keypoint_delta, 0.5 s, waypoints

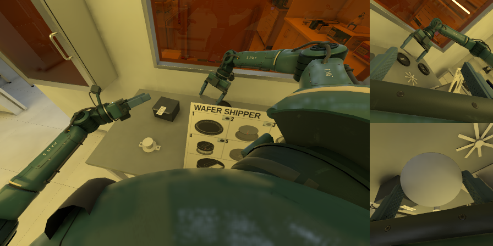R 128 438 530, -39 89 -23, 68 11 -72, 99. L -151 302 377, 85 -9 53, 40 -54 -74, 110. Base. Head -34 51. Camera 1408, 0 77 64, 100 0 0

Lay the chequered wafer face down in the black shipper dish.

R554542527606538564551512534 L500500500500501500501501500 B500500500
